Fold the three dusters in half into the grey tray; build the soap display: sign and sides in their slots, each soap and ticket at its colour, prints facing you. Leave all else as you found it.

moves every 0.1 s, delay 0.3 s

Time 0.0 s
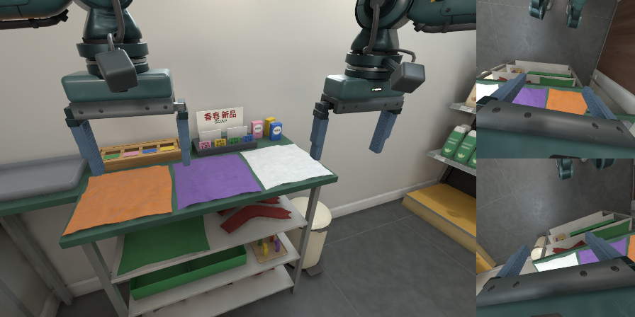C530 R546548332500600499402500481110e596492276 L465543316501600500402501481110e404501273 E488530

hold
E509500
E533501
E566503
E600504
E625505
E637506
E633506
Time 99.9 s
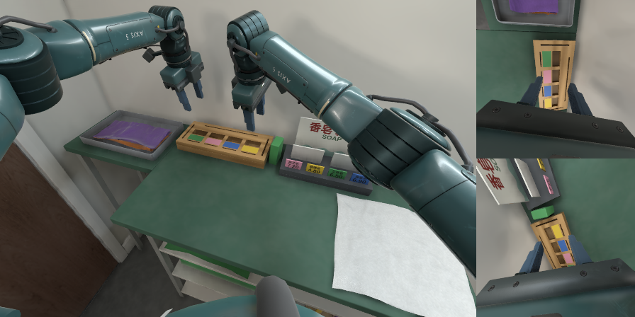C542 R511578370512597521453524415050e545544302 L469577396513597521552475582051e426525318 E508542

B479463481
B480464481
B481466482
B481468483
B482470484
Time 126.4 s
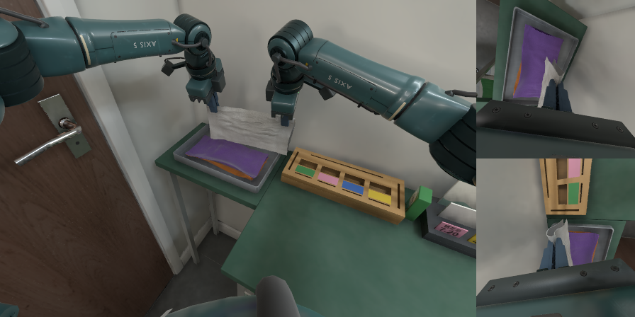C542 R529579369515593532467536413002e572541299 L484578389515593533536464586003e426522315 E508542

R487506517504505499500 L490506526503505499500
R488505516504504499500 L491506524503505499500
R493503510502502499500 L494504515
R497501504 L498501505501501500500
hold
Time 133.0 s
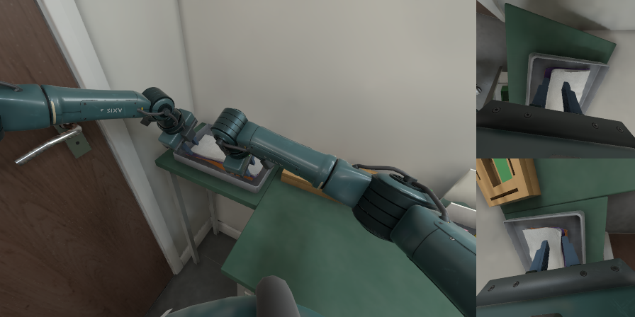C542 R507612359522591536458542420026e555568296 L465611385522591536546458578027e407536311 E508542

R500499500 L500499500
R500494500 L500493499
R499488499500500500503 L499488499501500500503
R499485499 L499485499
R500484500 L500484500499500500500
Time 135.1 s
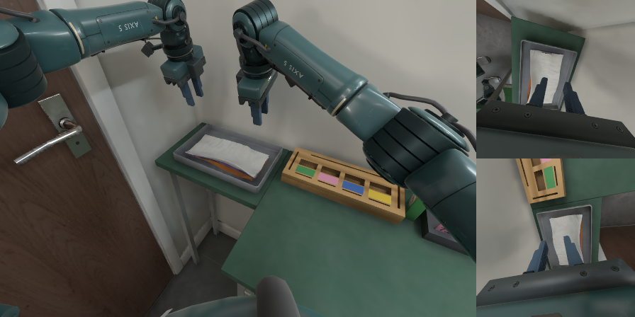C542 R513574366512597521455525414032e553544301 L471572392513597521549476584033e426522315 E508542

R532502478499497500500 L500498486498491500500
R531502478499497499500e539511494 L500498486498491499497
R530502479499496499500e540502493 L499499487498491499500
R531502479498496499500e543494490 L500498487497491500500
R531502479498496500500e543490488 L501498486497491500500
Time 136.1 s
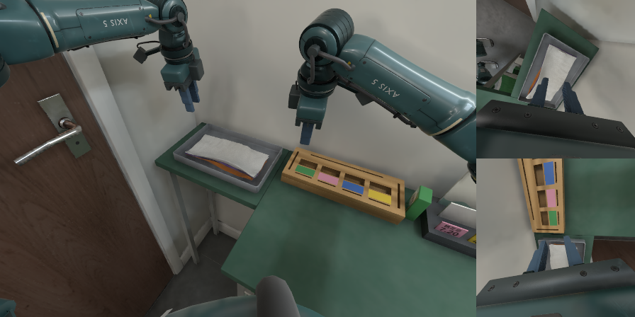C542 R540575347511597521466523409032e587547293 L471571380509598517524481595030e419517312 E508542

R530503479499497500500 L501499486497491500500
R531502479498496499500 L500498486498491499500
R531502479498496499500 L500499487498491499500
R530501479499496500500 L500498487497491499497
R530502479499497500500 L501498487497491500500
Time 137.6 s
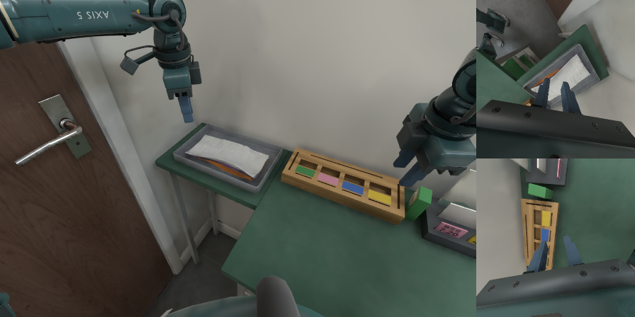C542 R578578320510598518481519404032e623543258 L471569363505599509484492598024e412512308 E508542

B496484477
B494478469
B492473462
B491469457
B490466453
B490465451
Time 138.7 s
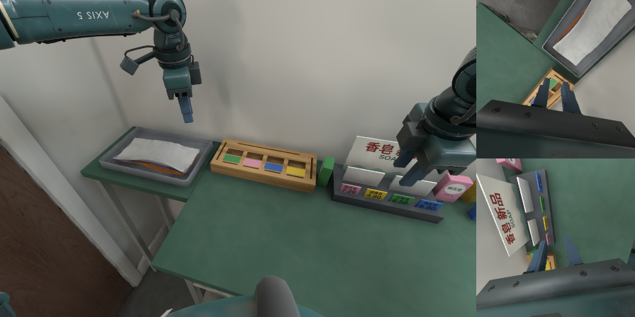C542 R578578320510598518481519404032e625543256 L470569363505599509484492598024e415512308 E508542

B496487481
B498494491
B500496495
B502493491
B503487482
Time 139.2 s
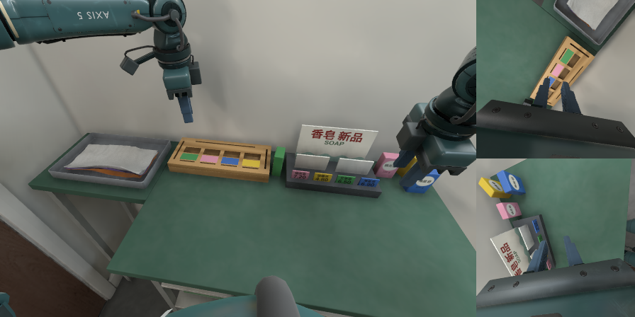C542 R578578320510598518481519404032e623543258 L470569363504599509484492598024e412512308 E508542

B503480473
B504474465
B505469459
B505466455
B505465453
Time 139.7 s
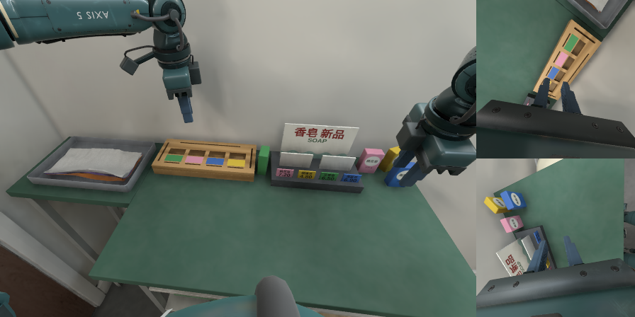C542 R578578320511598518481519404032e623543258 L471569363505599509484492598024e412512308 E508542

R500500499 B505464453
B505465454
B504468457
B504472461
B504476468
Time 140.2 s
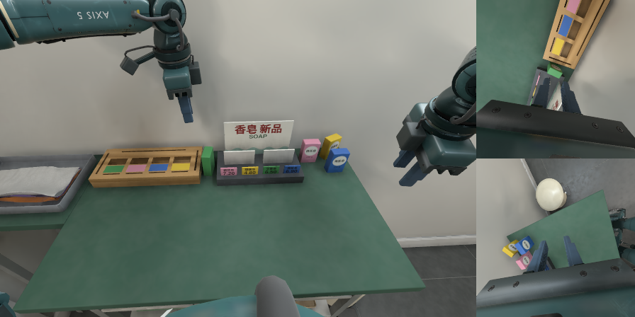C542 R578578320510598518481519404032e623543258 L471569363505599509484492598024e412512308 E508542

B503481475
B502488483
B501495492
hold
hold
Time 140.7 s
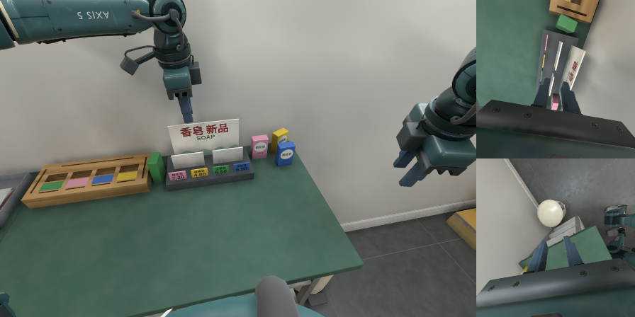C542 R578578319510598518481519404032e623543258 L470569363504599509484492598024e412512308 E508542

hold
hold
hold
hold
E506500
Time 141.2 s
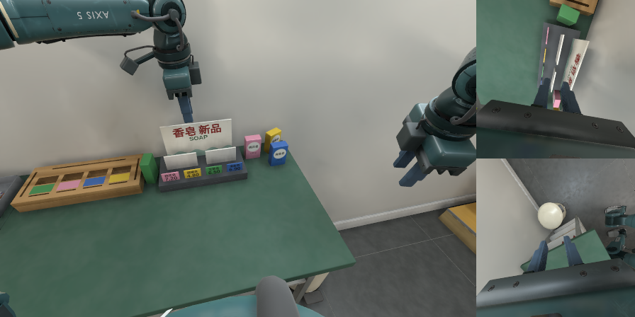C542 R578578319510598518481519404032e623543258 L470569363505599509484492598024e412512308 E508542

E526498
E554495
E576493
E580493
E560495
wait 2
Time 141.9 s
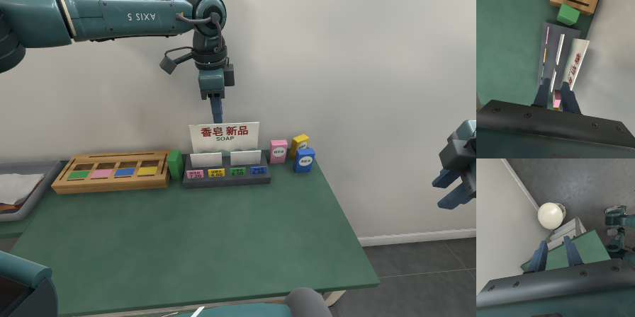C541 R593578304513598515465519408032e627543236 L494570365506599508502492600024e427512321 E518541

hold
hold
hold
hold
L503505508499499501500
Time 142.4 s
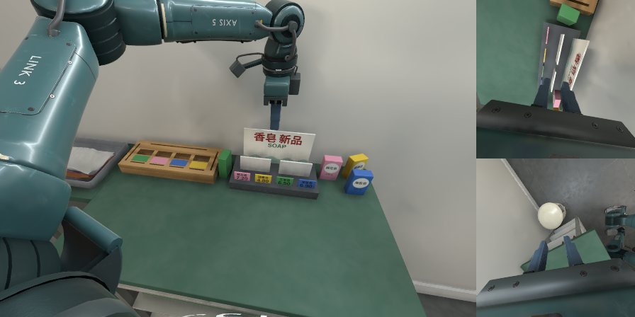C540 R606579282516598512447519418032e625544208 L523570362508599507522492597024e448513333 E530540

L506511517499499503500
L508514521499499503500
L508513521499498503500
L507512521499498503500
L507512520499498503500
L505514512499499502500
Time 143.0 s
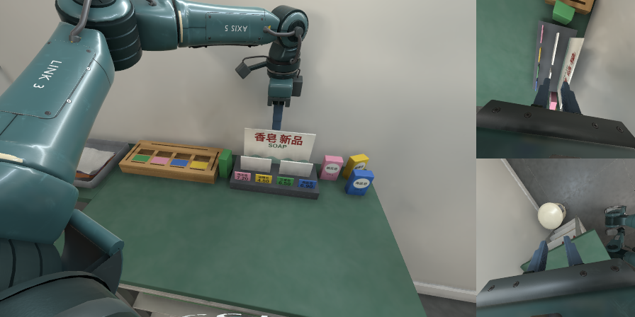C540 R606579282516598512447519418032e625544208 L525574368505600505521494598024e454515334 E530540

L502515504
L500515501
L500515500
L500516500
L500515500
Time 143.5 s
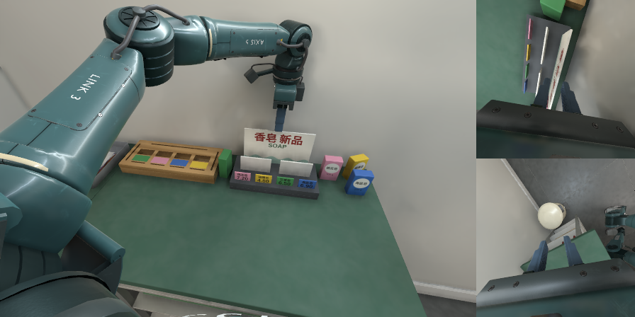C540 R606579282516598512447519418032e625544208 L528581376500600503519497598024e464521335 E530540

L500509500
hold
hold
L500500500500500500495
hold
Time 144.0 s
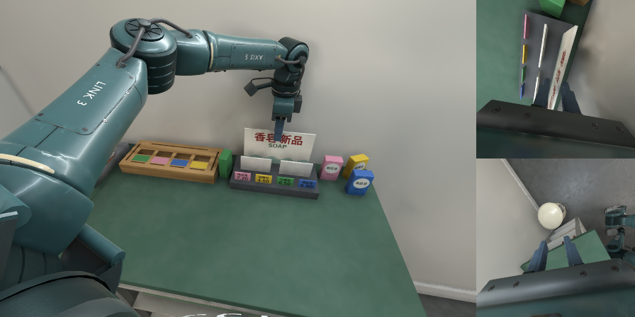C540 R606579282516598512447519418032e625544208 L529588376501600503519497598024e464524335 E530540

L500500500500500500495
L500500500500500500495
L500500500500500500495
L500500500500500500496
L500500500500500500497
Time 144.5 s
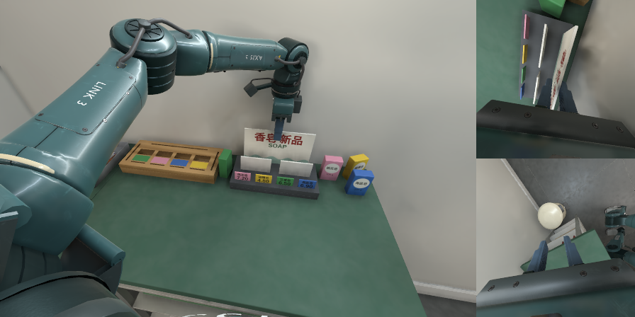C540 R607579282516598512447519418032e625544208 L528588376501600503519497598014e464524335 E530540

hold
L500500499500500500497
hold
hold
hold
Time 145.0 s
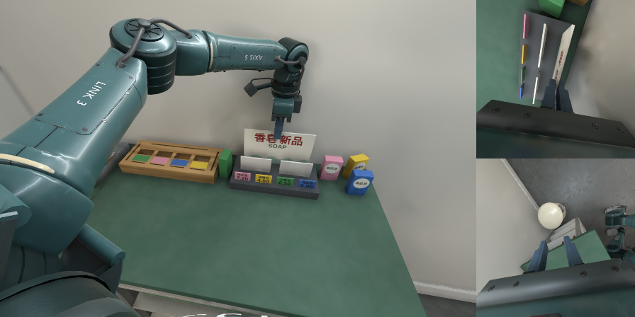C540 R607579282516598512447519418032e625544208 L529588376501600504519496598004e464524335 E530540

hold
L500500499500500500504
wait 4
L500499499
L500497499
L500494499
L500492500
L500492500500500500504
L500492500
L500493500
L500494500
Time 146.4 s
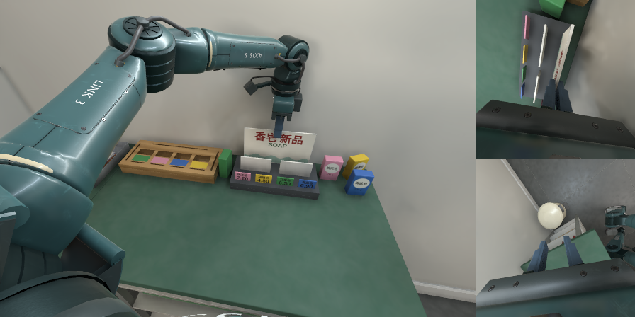C540 R606579282516598512447519418032e625544208 L528587376501600504519496598004e464523335 E530540

L500494499
hold
hold
hold
hold
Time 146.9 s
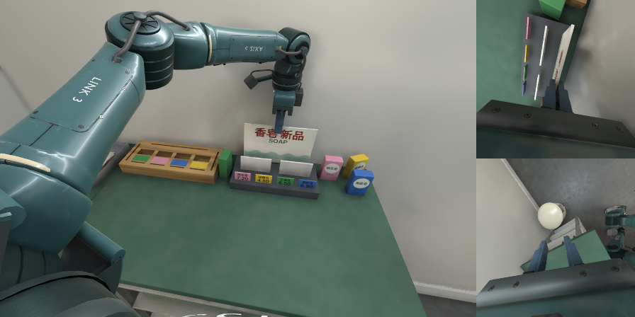C540 R606579282516598512447519418032e625544208 L528583375501600504519496598004e464522335 E530540

L499489500
L497479500
L497474500
L496476500
L491481501
L486486502501500500500
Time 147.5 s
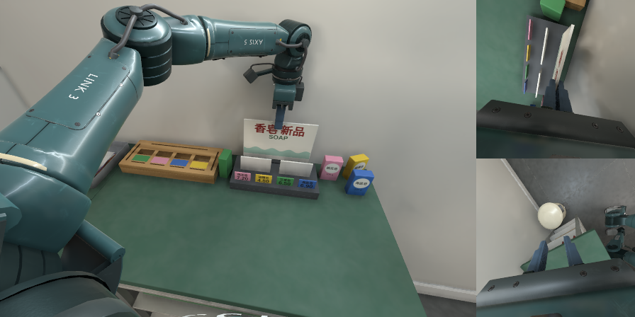C540 R606579282516598512447519418032e625544208 L528577375501600504519496598004e463519334 E530540

L483489503
L481490504502500500500
L475495505
L470498505
L467500506
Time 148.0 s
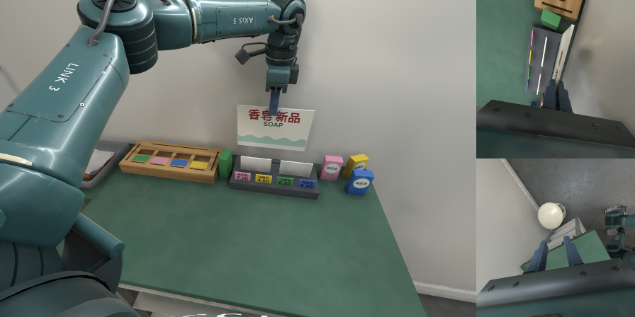C540 R607579282516598512447519418032e626544208 L522569376501600505519495598004e458515334 E530540

L466500506
L466500506
L466500506e473499495
L466500506501500500500
L466499506
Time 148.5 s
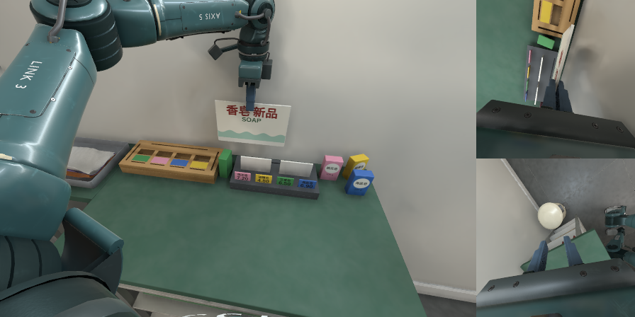C540 R606579282516598512447519418032e625544208 L505568380501600506519494598004e441515334 E530540

L466500506
L466500507
L467500506
L467500506
L466500506
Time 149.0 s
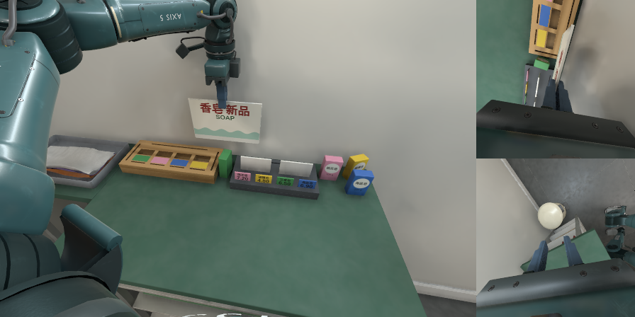C540 R607579282516598512447519418032e625544208 L489568383501600507519492598004e430516332 E530540

L466499506
L466499506501500500500
L467501506
L471505506
L474508507
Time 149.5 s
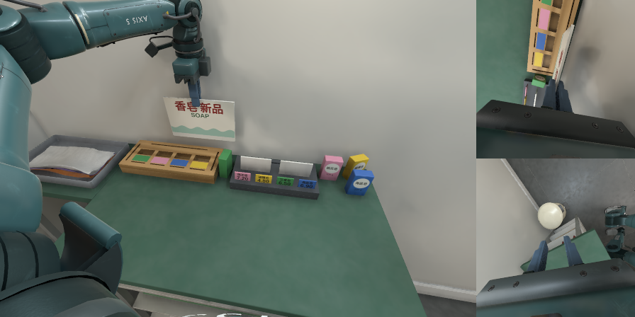C540 R607579282516598512447519418032e625544208 L471568387501600507519492598004e419519328 E530540

L476510507
L478510506e492503496
L485510504
L493510503
L498511502
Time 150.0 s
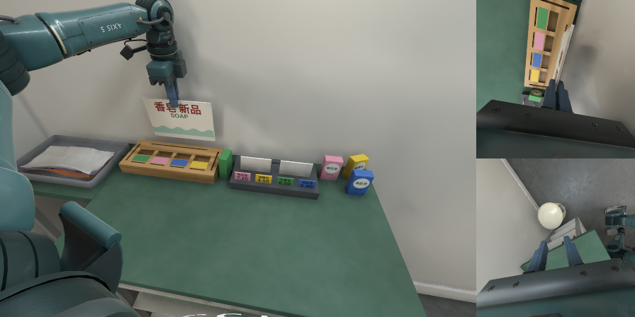C540 R607579282516598512447519418032e625544208 L456571391501600508519492598004e411523326 E530540

L498512501
L497513502
L497511502
L498508502
hold
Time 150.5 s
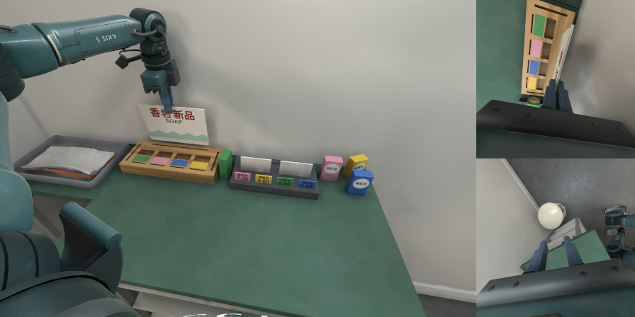C540 R607579282516598512447519418032e625544208 L451576393501600509519491598004e409524325 E530540

hold
hold
L500503501499500500500
L499503500
L498503500500499500500
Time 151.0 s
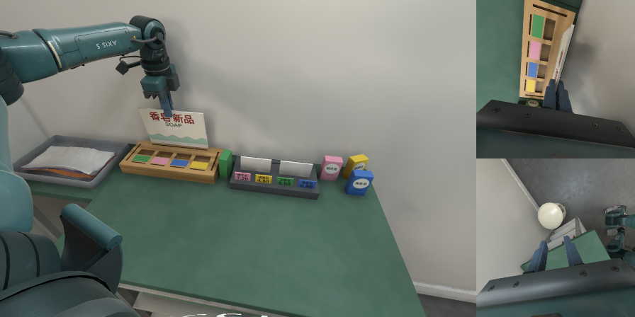C540 R607579282516598512447519418032e625544209 L450579393502599510519489598004e408526325 E530540

L498503500501499499500
L498502499502500499500
L498501499
L499501500502500500500
L499502500502500500500
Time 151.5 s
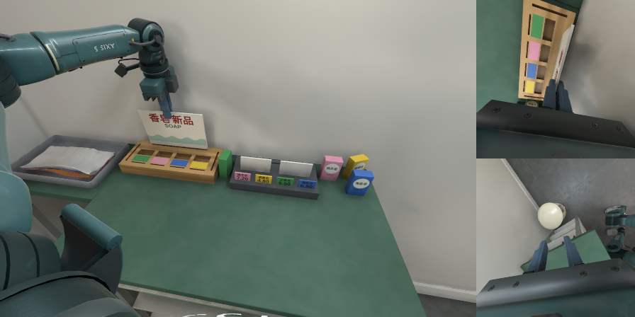C540 R607579282516598512447519418032e625544208 L449581393502599512518488598004e407527324 E530540

hold
hold
hold
L500500501
L500501501
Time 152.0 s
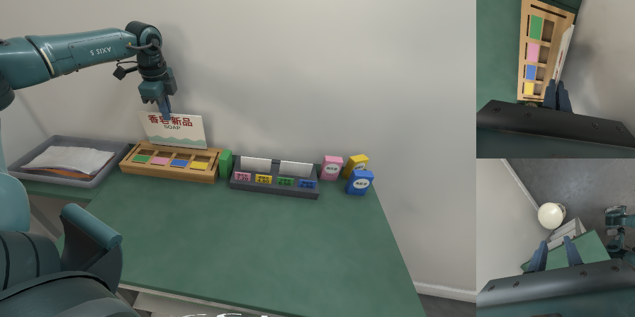C540 R607579282516598512447519418032e625544208 L449581393503599514518485597004e405527323 E530540

L500502502
hold
hold
hold
hold
L499501501
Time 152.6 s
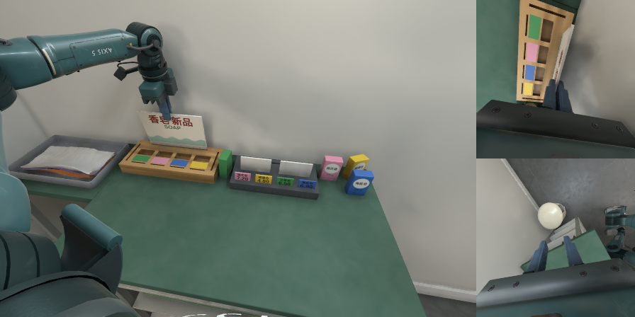C540 R606579282516598512447519418032e625544208 L449582394503599514518485597004e406527323 E530540

hold
L500501500
L501501500
L500502500
hold
L500501500
L500502500
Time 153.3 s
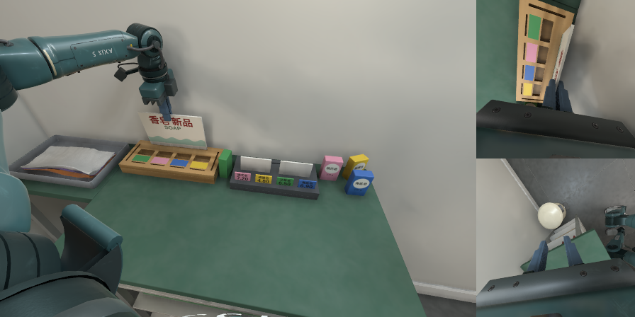C540 R606579282516598512447519418032e625544208 L449583394503599514518485597004e406527323 E530540

hold
L500500500
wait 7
L500500500500501500500
hold
L499500499
hold
L500501500
hold
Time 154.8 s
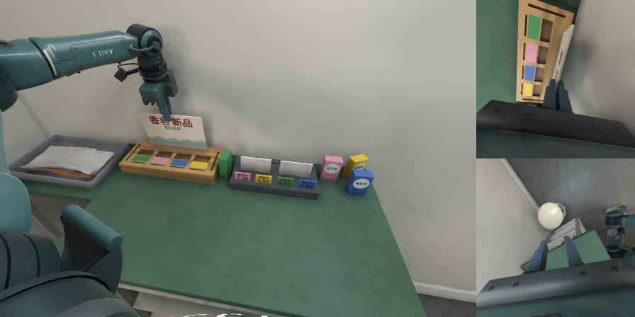C540 R607579282516598512447519418032e625544208 L449583394503599514519485597004e406528323 E530540

L500501500
hold
L500501500
L500501500
L500502500
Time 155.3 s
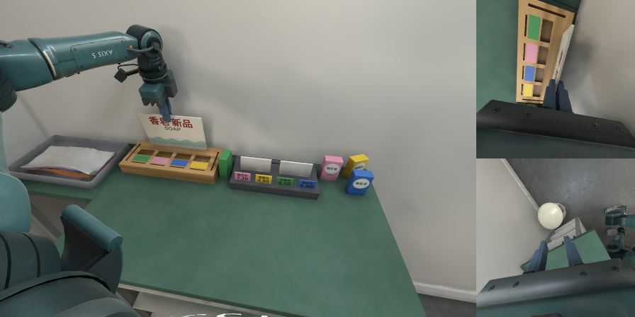C540 R606579282516598512447519418032e625544208 L449583394503599514519485597004e406528323 E530540

hold
L500501500
L500501500
L500502500
L500502500
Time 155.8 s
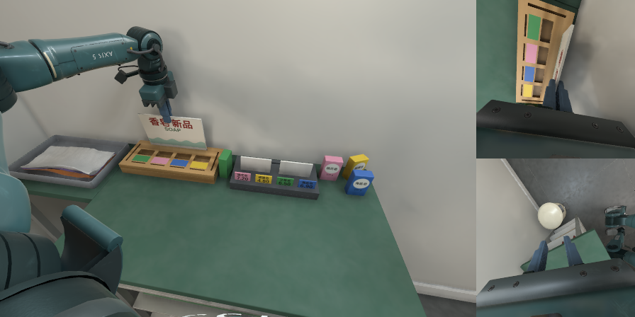C540 R607579282516598512447519418032e625544208 L449584394503599514519485597004e406528323 E530540

L500502500
hold
L500503500
L500500500
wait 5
L500500500500500500510
L500500500500500499505
L500500500500500499508
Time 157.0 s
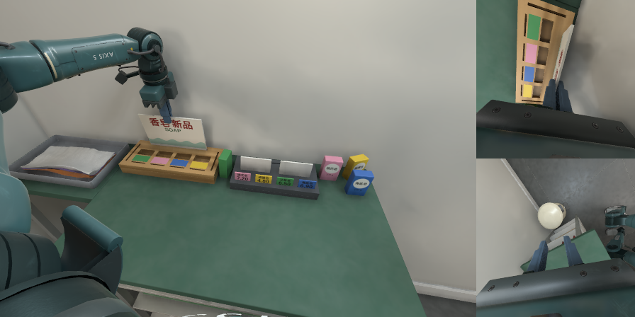C540 R607579282516598512447519418032e625544208 L449584394503599514519485597004e406528323 E530540

L500501499500500500500
hold
hold
L500500500501500500500
L500500501502500500500
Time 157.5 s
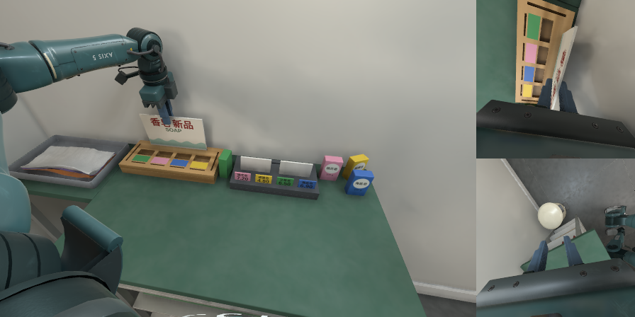C540 R607579282516598512447519418032e625544208 L449584394503599515519485597015e405528323 E530540

L500500502503500499500
L501501502503500499500
L500501502503500499500
L500501503503501500500
L500500503504501500500
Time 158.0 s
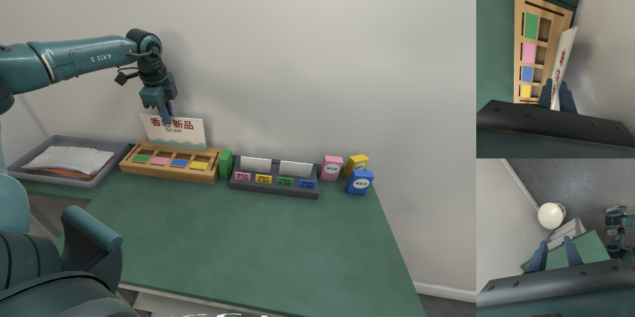C540 R606579282516598512447519418032e625544208 L449585394504598518519482597015e405529323 E530540

L501500502504500499500
L501500502503500499500
L501501503503500499500
L500501503503500499500
L500501502503500500500
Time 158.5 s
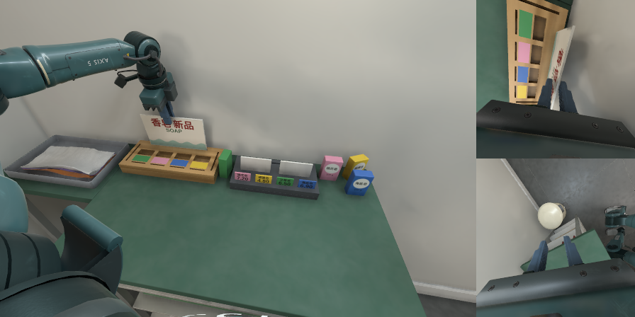C540 R607579282516598512447519418032e625544208 L449585396505597524519475595015e403530321 E530540

L500501502504500500500
L501501503504500499500
L501500503503500499500
L500500502503500500500
L500500502503500500500
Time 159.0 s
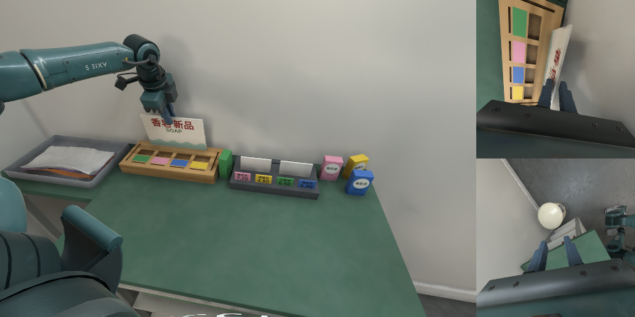C540 R606579282516598512447519418032e625544208 L449585397506595530519469593015e401530320 E530540

hold
hold
hold
hold
hold
L500495499
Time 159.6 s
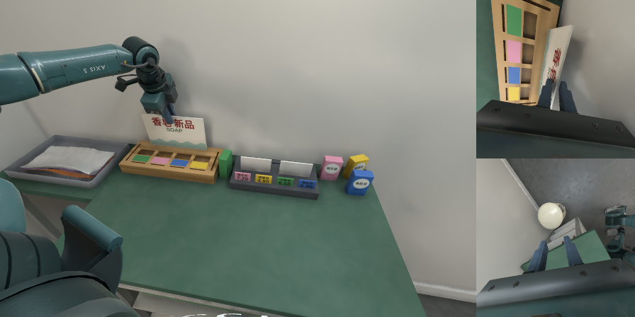C540 R607579282516598512447519418032e625544208 L449585398507594534518465592015e400531320 E530540

L500490499
L500487499
L500488499500500500495
L500492499
L500496499
L500498499500500500497
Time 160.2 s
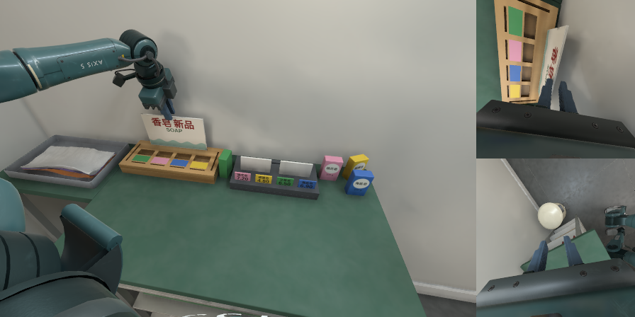C540 R607579282516598512447519418032e625544208 L449581398507594534518465592015e400531319 E530540

hold
L499500499500500500497
hold
L500500500
hold
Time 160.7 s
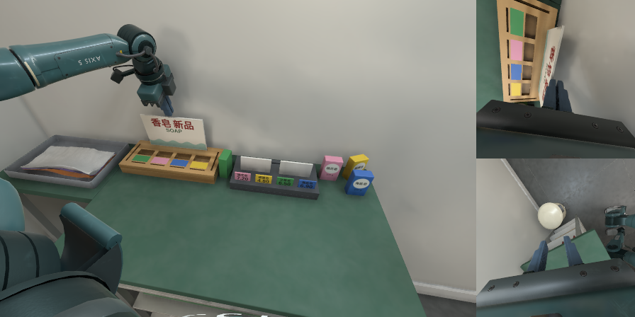C540 R606579282516598512447519418032e625544208 L449579397507594534518465592000e400530319 E530540

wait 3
L500501500
L500502500
L500503500
hold
L500502500
L500502500
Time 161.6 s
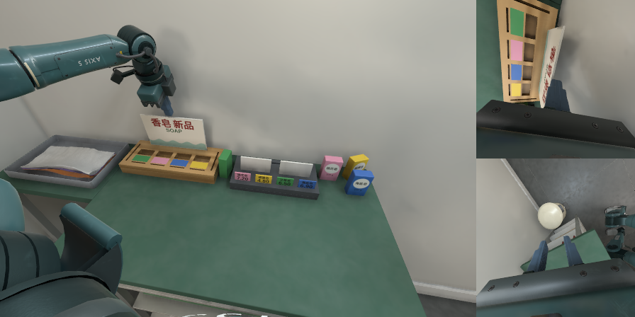C540 R606579282516598512447519418032e625544208 L449580397507594534519465592000e400530319 E530540

L500503500
hold
L500503500
L500504500
L500505500
L500500500
